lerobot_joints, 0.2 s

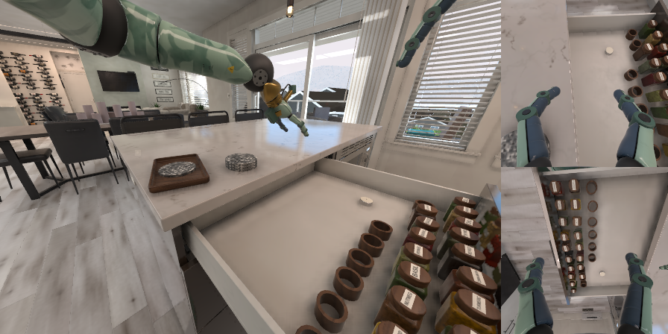R joints 108 8 -85 90 105 -97 -7, 352 65 373, 0 0 -100, 0 100 0, 83, tips 0 -50 96, 0 49 97. L joints 99 76 -108 103 -112 36 -60, 474 321 254, 69 -11 -72, -16 -99 0, 58, tips 0 37 97, 0 -31 97. Torso joints 444. Camera 95 71 333, 62 69 -38, 74 -67 0
{"right_j1.pos": 108.5, "right_j2.pos": 8.1, "right_j3.pos": -85.2, "right_j4.pos": 89.7, "right_j5.pos": 105.5, "right_j6.pos": -96.9, "right_j7.pos": -6.8, "right_grip.pos": 100, "right_thumb_x.pos": 0.0, "right_thumb_y.pos": -49.5, "right_thumb_z.pos": 96.5, "right_index_x.pos": 0.0, "right_index_y.pos": 49.0, "right_index_z.pos": 96.9, "left_j1.pos": 98.9, "left_j2.pos": 76.2, "left_j3.pos": -108.4, "left_j4.pos": 103.1, "left_j5.pos": -112.1, "left_j6.pos": 36.5, "left_j7.pos": -60.4, "left_grip.pos": 69, "left_thumb_x.pos": 0.0, "left_thumb_y.pos": 37.4, "left_thumb_z.pos": 97.2, "left_index_x.pos": 0.0, "left_index_y.pos": -31.0, "left_index_z.pos": 96.9, "t1.pos": 444.0}

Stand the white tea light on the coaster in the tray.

{"right_j1.pos": 108.5, "right_j2.pos": 8.1, "right_j3.pos": -85.2, "right_j4.pos": 89.7, "right_j5.pos": 105.5, "right_j6.pos": -96.9, "right_j7.pos": -6.7, "right_grip.pos": 100, "right_thumb_x.pos": 0.0, "right_thumb_y.pos": -49.5, "right_thumb_z.pos": 96.5, "right_index_x.pos": 0.0, "right_index_y.pos": 49.0, "right_index_z.pos": 96.9, "left_j1.pos": 97.5, "left_j2.pos": 64.5, "left_j3.pos": -107.0, "left_j4.pos": 96.3, "left_j5.pos": -120.2, "left_j6.pos": 35.9, "left_j7.pos": -47.5, "left_grip.pos": 69, "left_thumb_x.pos": 0.0, "left_thumb_y.pos": 36.4, "left_thumb_z.pos": 96.2, "left_index_x.pos": 0.0, "left_index_y.pos": -32.0, "left_index_z.pos": 96.9, "t1.pos": 444.0}
